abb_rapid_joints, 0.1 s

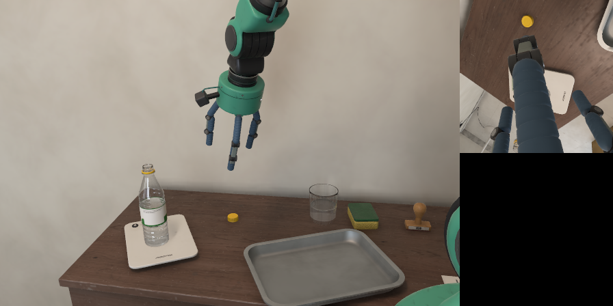R joints 50 -1 33 102 2 24 52, 473 -518 253, 25 -27 -93, -93 19 -30, 100. Torso joints 143. Camera 237 416 614, 23 -91 -36, -97 -23 -5
MoveAbsJ [49.8,-1.0,33.4,102.3,2.3,24.1,51.8], vmax, fine, tool0;
g_MoveTo 100.1;
Set_torso [143.0];

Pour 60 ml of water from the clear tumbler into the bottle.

MoveAbsJ [53.8,-1.7,34.3,103.8,1.5,22.0,58.3], vmax, fine, tool0;
g_MoveTo 103.1;
